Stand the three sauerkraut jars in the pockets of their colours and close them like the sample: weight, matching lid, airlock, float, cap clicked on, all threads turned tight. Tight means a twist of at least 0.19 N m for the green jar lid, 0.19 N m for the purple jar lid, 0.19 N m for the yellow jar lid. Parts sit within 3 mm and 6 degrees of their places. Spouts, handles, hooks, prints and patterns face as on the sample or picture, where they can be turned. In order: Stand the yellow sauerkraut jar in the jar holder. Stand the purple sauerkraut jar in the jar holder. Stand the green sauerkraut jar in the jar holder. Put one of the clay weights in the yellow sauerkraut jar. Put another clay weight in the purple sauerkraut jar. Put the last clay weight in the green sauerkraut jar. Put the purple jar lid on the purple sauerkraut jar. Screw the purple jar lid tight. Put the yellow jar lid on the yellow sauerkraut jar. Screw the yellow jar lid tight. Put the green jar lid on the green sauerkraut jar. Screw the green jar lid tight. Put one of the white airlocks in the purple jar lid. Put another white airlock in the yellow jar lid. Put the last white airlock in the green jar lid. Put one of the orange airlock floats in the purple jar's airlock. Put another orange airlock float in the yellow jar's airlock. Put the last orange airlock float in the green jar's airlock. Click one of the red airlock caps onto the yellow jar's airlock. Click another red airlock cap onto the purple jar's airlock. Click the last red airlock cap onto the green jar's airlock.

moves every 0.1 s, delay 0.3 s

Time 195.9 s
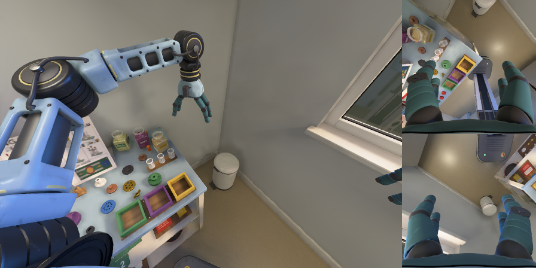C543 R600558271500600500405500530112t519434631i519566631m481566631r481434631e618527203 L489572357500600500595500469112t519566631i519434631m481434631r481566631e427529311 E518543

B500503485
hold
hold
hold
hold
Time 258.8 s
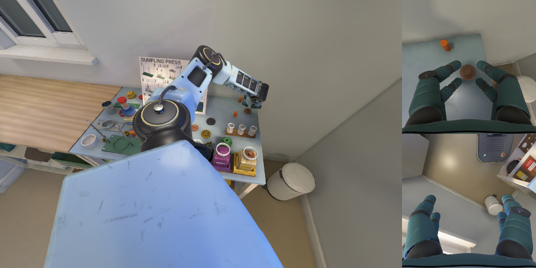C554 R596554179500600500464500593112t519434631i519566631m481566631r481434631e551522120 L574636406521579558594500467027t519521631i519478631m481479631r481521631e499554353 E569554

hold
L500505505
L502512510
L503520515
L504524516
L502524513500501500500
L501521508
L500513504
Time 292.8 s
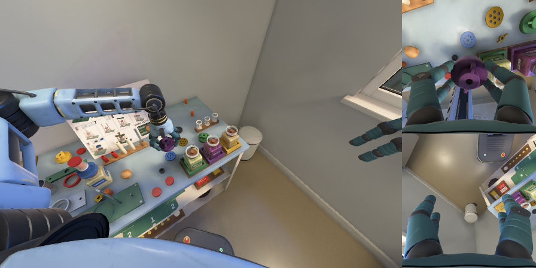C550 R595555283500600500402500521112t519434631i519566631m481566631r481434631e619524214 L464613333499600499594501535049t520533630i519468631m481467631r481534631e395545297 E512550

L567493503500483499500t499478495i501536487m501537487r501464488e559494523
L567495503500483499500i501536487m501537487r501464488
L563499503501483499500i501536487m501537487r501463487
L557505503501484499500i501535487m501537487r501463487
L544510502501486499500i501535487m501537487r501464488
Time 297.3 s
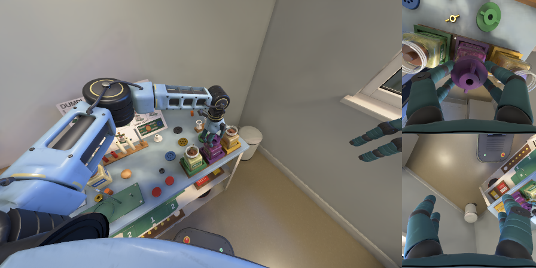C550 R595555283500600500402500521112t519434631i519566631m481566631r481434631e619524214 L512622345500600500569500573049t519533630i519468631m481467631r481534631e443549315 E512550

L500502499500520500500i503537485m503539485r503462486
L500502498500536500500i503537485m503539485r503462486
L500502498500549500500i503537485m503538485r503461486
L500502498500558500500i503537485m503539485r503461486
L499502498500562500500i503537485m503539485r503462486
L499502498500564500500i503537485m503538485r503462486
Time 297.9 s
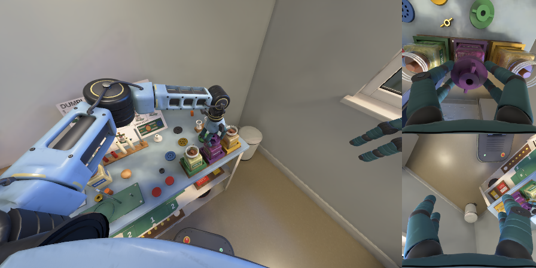C550 R595555283500600500402500521112t519434631i519566631m481566631r481434631e619524215 L512622346500600500584500554049t519533630i519468631m481467631r481534631e444550315 E512550

L499502498500564500500i503537485m503538485r503462486
L499502498500564500500i503537485m503539485r503462486
L499502498500564500500i503537485m503538485r503461485
L499502498500564500500i503537485m503538485r503462486
L499502498499564500500i503537485m503538485r503462486e502500500
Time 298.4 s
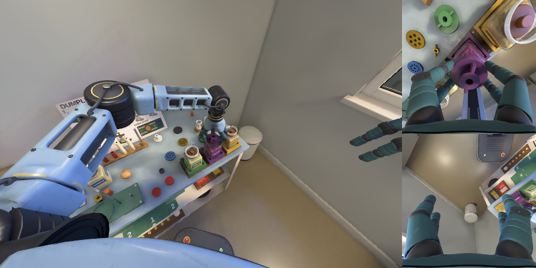C550 R595555283500600500402500521112t519434631i519566631m481566631r481434631e619524214 L512622345500600500595500469049t519533630i519468631m481467631r481534631e443551315 E512550

L499502498499564500500i503537485m503538485r503462486
L498502498500564500500i503537485m503538485r503462486
L498502498500564499500i503537485m503538485r503462486
L498502498500564499500t499477494i503537485m503538485r503462486
L498502498500564500500i503537485m503538485r503462486
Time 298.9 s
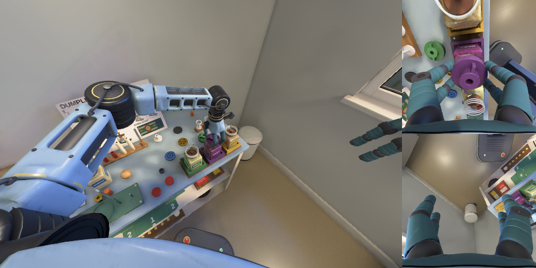C550 R595555283500600500402500521112t519434631i519566631m481566631r481434631e619524214 L512622345500600500534500406049t519533630i519468631m481467631r481533631e443551315 E512550

L498502498500564500500i503537485m503538485r503462486
L498502499500560500500i503538485m503538485r503462486
L498502499500554500500i503538485m503538485r503462486
L498502499500541500500t499476494i503538485m503538485r503462486
Li503538485m503538485r503462486
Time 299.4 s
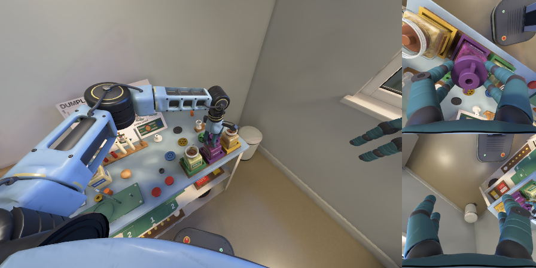C550 R595555283500600500402500521112t519434631i519566631m481566631r481434631e619524214 L512622345500600500447500415049t519533630i519468631m481467631r481534631e443552315 E512550

Li503538485m503538485r503462486
Li503537485m503538485r503462486
L498502499500501500500i503537485m503538485r503462486
Li503537485m503538485r503462486
L499500499500500500500t499477494i503537485m503538485r503462486
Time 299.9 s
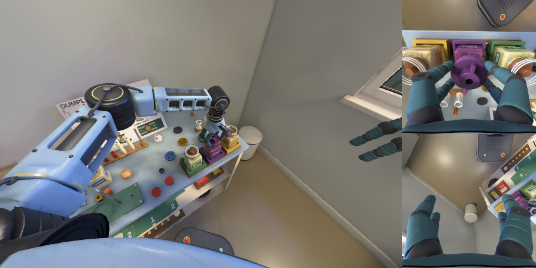C550 R595555283500600500402500521112t519434631i519566631m481566631r481434631e619523215 L512622345500600500416500446049t519533630i519468631m481467631r481534631e442552315 E512550

Li503537485m503538485r503462486
Li503537485m503538485r503462486
Li503537485m503538485r503462486
L499499499i503537485m503538485r503462486
Li503537485m503538485r503462486
Li503537485m503538485r503462486
Li503537485m503538485r503462486
Lt499478495i502536486m502537486r502463487
L498500499t500489498i501518496m501519496r501481496
L498502499t500501500i500499500m500499500r500501500
L498502499500501500500t500502500i500498500m500498500r500502500
Lt500504500i500496500m500496500r500504500
Lt500506500i500493500m500495500r500506500
Li500493500m500495500
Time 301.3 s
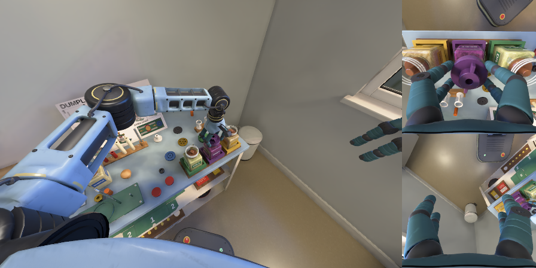C550 R595555283500600500402500521112t519434631i519566631m481566631r481434631e619524214 L512622345500600500416500446053t519535630i519466631m481465631r481536631e443552315 E512550

Li500496500r500503500
Lm500499500
L499499499500491500500
L499500499500478500500
L499500500500461500500
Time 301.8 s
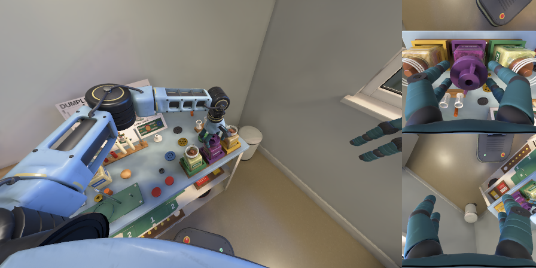C550 R595555283500600500402500521112t519434631i519566631m481566631r481434631e619524214 L512623345500600500415500447065t519541630i519459631m481459631r481541631e443553315 E512550

L499500499500446500500
L498499499500436500500
L498499499500431500500
L498499499500429500500
L499500499500429500500
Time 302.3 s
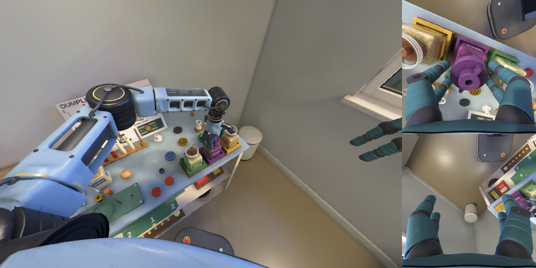C550 R595555283500600500402500521112t519434631i519566631m481566631r481434631e619524214 L512623345500600500448500415066t519541630i519459631m481459631r481541631e443553315 E512550

L499500499500429500500
L499500499500429500500e501497500
L499499499501429500500
L499499499501429500500
L499499499500429500500
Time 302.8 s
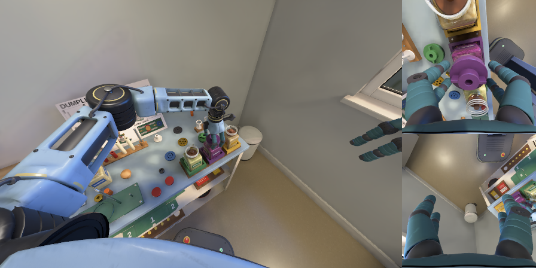C550 R595555283500600500402500521112t519434631i519566631m481566631r481434631e619524214 L512623345500600499545499411066t519541630i519459631m481459631r481541631e443553315 E512550

L498499499500429500500
L498499499500429500500
L498500499500429500500
L499500499500429500500
L499500499500429500500
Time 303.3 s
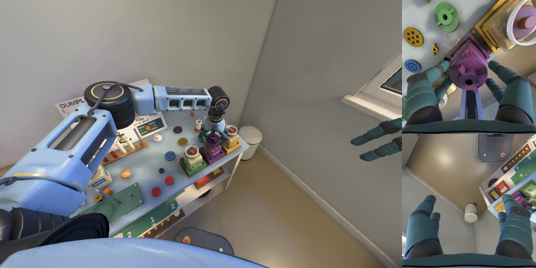C550 R595554283500600500402500521112t519434631i519566631m481566631r481434631e619523214 L512622345500600500600500491066t519541630i519459631m481459631r481541631e443551315 E512550

L499499499500429500500e504497501
L499499499500429500500
L499499500500429500500
L499500500500429500500
L499500499500429500500
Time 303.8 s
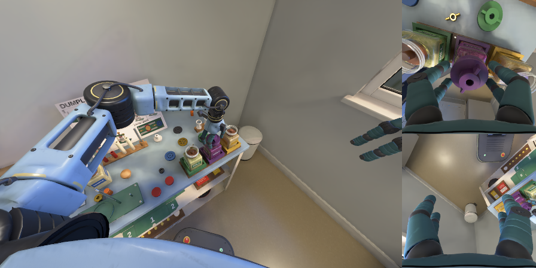C550 R595554283500600500402500521112t519434631i519566631m481566631r481434631e619524214 L512623345500600500559500580066t519541630i519459631m481459631r481541631e443551315 E512550

L499500499500429500500
Re499499501 L499499499499435500500e503496500
L498499499499444500500
L498499499500460500500
L498499499500477500500
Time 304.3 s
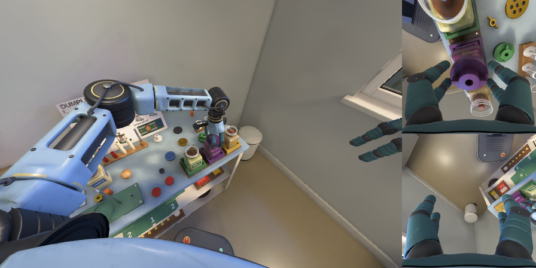C550 R595555283500600500402500521112t519434631i519566631m481566631r481434631e619524214 L512623345500600500463500593066t519541630i519459631m481459631r481541631e443550315 E512550

L499499499
Lt500498500i500502500m500502500r500498500
Lt500494500i500505500m500505500r500494500
Li500505500m500505500
Lt500494500i500505500m500505500r500495500
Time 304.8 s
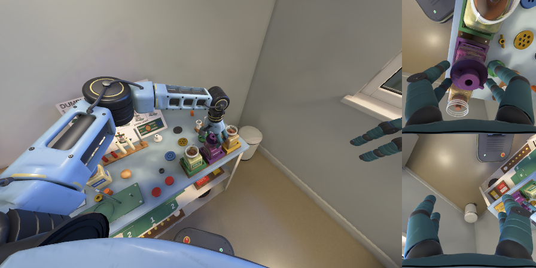C550 R595554283500600500402500521112t519434631i519566631m481566631r481434631e619523214 L512623345500600500426500567066t519541630i519459631m481459631r481541631e444549315 E512550

Lt500495500i500505500m500505500r500495500
Lt500500501i500505500m500505500r500500501
Lt500494500i500511499m500510499r500489499
Lt500483497i500526494m500526494r500473494
Lt500473492i500539486m500538486r500459485
Lt499472491i500540484m500540484r500458483
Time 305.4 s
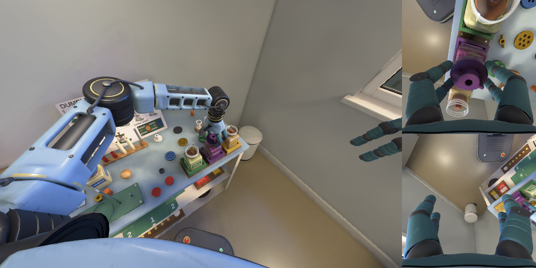C550 R595554283500600500402500521112t519434631i519566631m481566631r481434631e619523214 L512623345500600500426500567052t519534631i519466631m481466631r481535631e444549315 E512550

Lt499474492m500539485r500459484
Lt499476493i500538486m500537486r500462486
Lt499478494i500536488m500535488r500464488
Li500534488m500534488r500465488
Lt499479495i500534489m500533489r500466489
L499500499500503500500i500533489r500467489
L499500499500515500500
L499500499500530500500
L499500499500546500500
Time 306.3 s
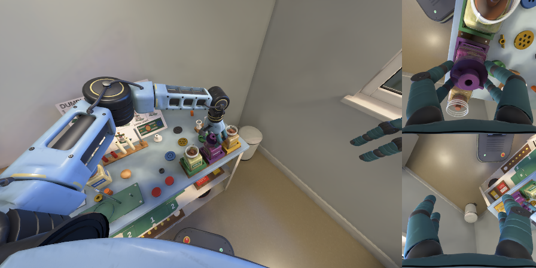C550 R595554283500600500402500521112t519434631i519566631m481566631r481434631e619523214 L512623345500600500426501567050t519532630i519467631m481467631r481534631e444549315 E512550

L499500499500556500500
L499500499501562500500
L499500499501565500500
L499500499501566500500
L499500499500566500500
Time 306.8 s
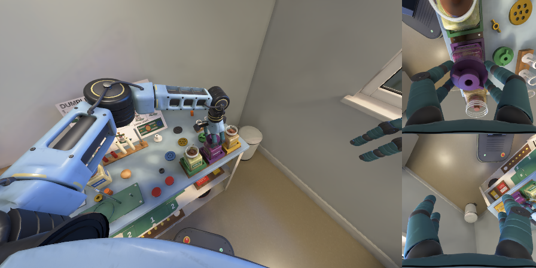C550 R595554283500600500402500521112t519434631i519566631m481566631r481434631e619523214 L512623345500600499470501595050t519532630i519467631m481467631r481534631e444549315 E512550

L499500499500566499500
L499500499500566499500
L499500499500566499500
L499500499501566500500
L499500499501566500500
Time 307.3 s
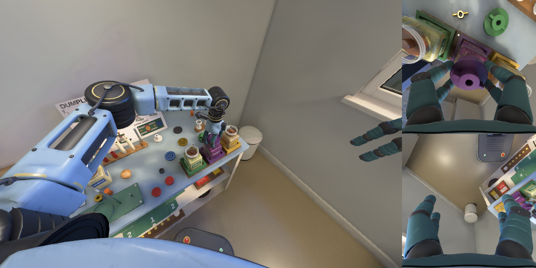C550 R595554283500600500402500521112t519434631i519566631m481566631r481434631e619523214 L512623345500600499567500574050t519532630i519467631m481467631r481534631e443551315 E512550

L499500498500566499500
L499500499500566499500e500499500
L499500499500566499500
L499500499500566499500
L499500499500566499500
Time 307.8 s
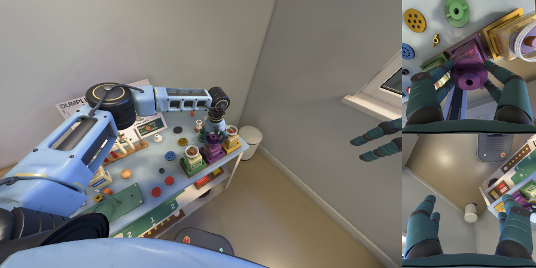C550 R595554283500600500402500521112t519434631i519566631m481566631r481434631e619523214 L512623345500600499599500489050t519532630i519467631m481467631r481534631e443552315 E512550

L499500499500566499500
L499500499500566499500t499480495m500532490
L499500499500566500500
L499500499500564500500
L499500499500556500500
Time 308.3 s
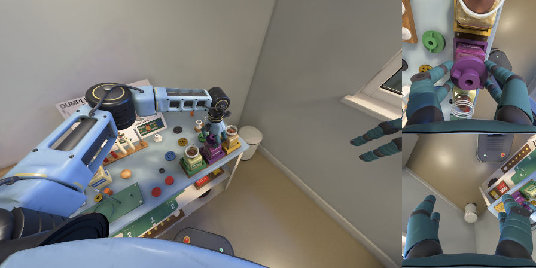C550 R595554283500600500402500521112t519434631i519566631m481566631r481434631e619523214 L512623345500600500549500413050t519532630i519467631m481467631r481534631e443552315 E512550

L498500499499546499500
L498500499499536499500
L499500499499528500500
L499500499500523500500
L499499499500518500500
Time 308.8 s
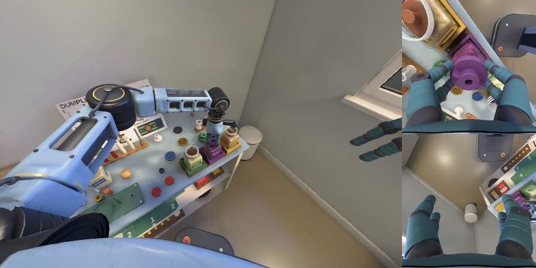C550 R595554283500600500402500521112t519434631i519566631m481566631r481434631e619523214 L512623345500600500475500403050t519532630i519467631m481467631r481534631e443553315 E512550

hold
hold
hold
hold
Lt499486497i500523494m500523494r500476494
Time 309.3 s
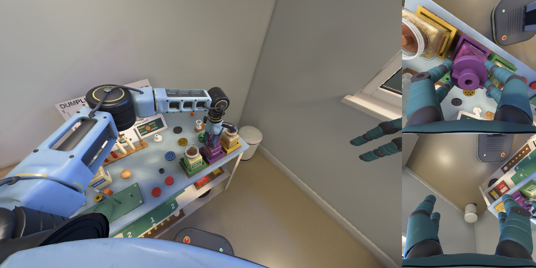C550 R595554283500600500402500521112t519434631i519566631m481566631r481434631e619523214 L512623345500600500453500411050t519532630i519467631m481467631r481534631e443553315 E512550

Lt500496499i500507499m500507499r500493499
Lt500501500i500499500m500499500r500501500
Lt500503500i500497500m500497500r500503500
Lt500506500i500496500m500495500r500505500
Lt499509500i500493500m500493500r500508500
L499500499500501500500t499507500m500493500r500505500
Lt499503500i500497500m500497500
Lt500500501
Li500501500
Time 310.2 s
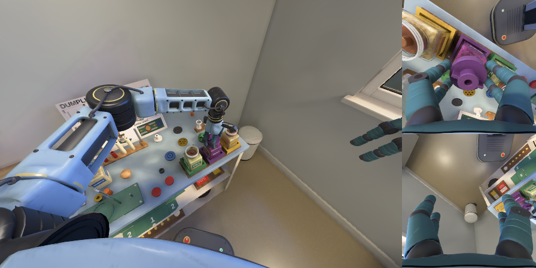C550 R595554283500600500402500521112t519434631i519566631m481566631r481434631e619524214 L512623345500600500453500412062t519539630i519461631m481461631r481539631e443553315 E512550

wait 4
L498485499
L498470499500499500500i500502500m500502500r500498500
L496454499500497499500i500501500m500501500r500499500
L493446499499493499500i500502500m500502500r500498500
L486438499499489498500i500500501m500501500r500501500
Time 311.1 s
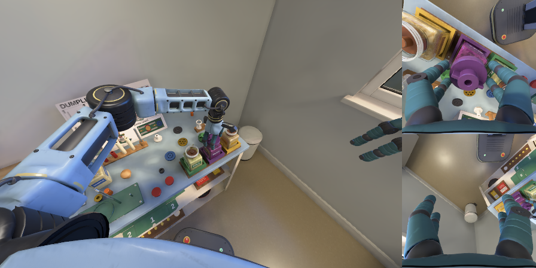C550 R595554283500600500402500521112t519434631i519566631m481566631r481434631e619523214 L512621345500600500452500412067t519541631i519458631m481458631r481541631e442551315 E512550

L478434500498485497500i500501500m500501500r500499500e477469496
L466434499498481496500t500496500i500507500m500507500r500493500
L455437499498478496500t500498500i500501500m500501500r500499500
L444445498498475496500t500494499i500509499m500510499r500491499
L436452498499474495500t500500499i500498500m500499500r500502500
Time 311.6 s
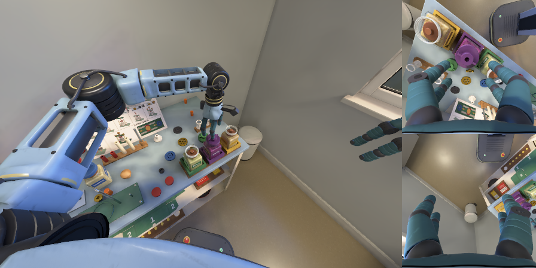C550 R595555283500600500402500521112t519434631i519566631m481566631r481434631e619523214 L507598345503600499464500407065t519541631i519460631m481460631r481540631e434540314 E512550

L429461498499473495500t500501500i500498500
L425469498499473495500t500501500i500497500r500503500
L421476497499474495500m500498500
L420482497500474495500m500500501
L419487497501474495500m500501500
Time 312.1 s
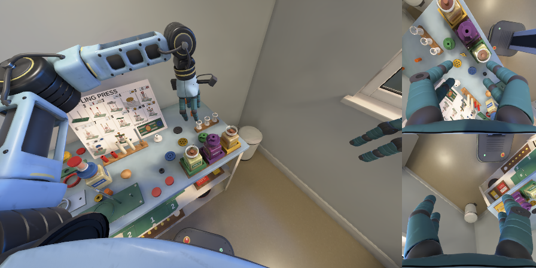C550 R595555283500600500402500521112t519434631i519566631m481566631r481434631e619524214 L484577345511599501499501400060t519539631i519463631m481463631r481538631e410535305 E512550

L419491497501474496500t500499500i500502500m500502500r500498500e452511455
L418495497501475496500t500495500i500507500m500507499r500493500
L418497497501475496500t500499500i500501500m500501500r500499500
L418500497502475496500
L418501497502475497500t500500501i500499500m500499500r500501500
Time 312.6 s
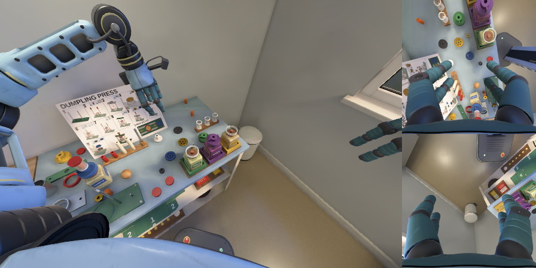C550 R595555283500600500402500521112t519434631i519566631m481566631r481434631e619524214 L455571344517598506532500405059t519538631i519462631m481463631r481537631e391539292 E512550

L418502496502476497500t500499500
L418504496503476497500i500502500m500502500r500498500
L419505496503476498500i500501500m500501500r500499500
L419507496504475498500t500499500i500502500m500502500r500498500
L420509496504475498500i500501500m500501500r500499500
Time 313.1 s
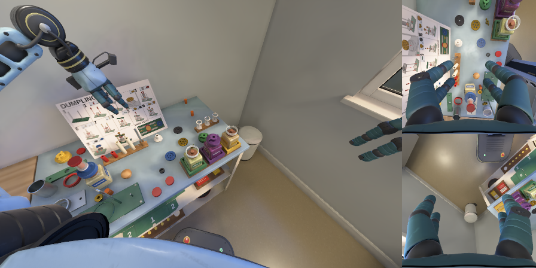C550 R595555283500600500402500521112t519434631i519566631m481566631r481434631e620524215 L422570344520597515563499422055t519536631i519465631m481465631r481535631e378546273 E512550

Re500500500 L420512497504474498500e495514474
L420515497504474499500t500499500
L421518497505473499500i500501500m500501500r500499500
L423522496505473499500t500496499i500507499m500507499r500493499
L425526496505473500500t500499500i500501500m500501500r500499500
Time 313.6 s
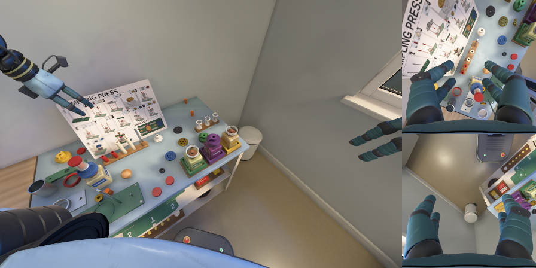C550 R595555283500600500402500521112t519434631i519566631m481566631r481434631e620524215 L386573343517594528587499451052t519534631i519466631m481466631r481534631e373552257 E512550

L427531495506472500500t500494500i500509499m500509499r500491499
L430536496506472501500t500500501i500499500m500499500r500501500e500508489
L435542496506472501500
L439547496506473502500t500501500i500497500r500503500
L445554496506473502500r500501501
